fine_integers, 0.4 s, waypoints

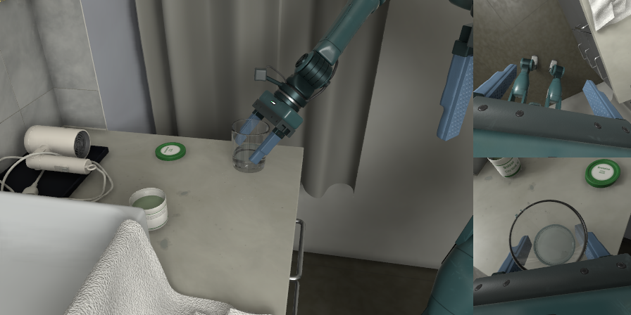R 321 -523 49, 70 -13 -70, -18 -98 -1, 76. L 416 -20 321, 0 0 -100, 0 -100 0, 110. Camera 742 76 484, -47 -71 -53, -83 56 -1
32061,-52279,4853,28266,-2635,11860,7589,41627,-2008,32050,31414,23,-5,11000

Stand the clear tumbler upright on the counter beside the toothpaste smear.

31760,-52197,4091,28267,-2594,11845,6400,41617,-2000,32094,31414,13,1,11000
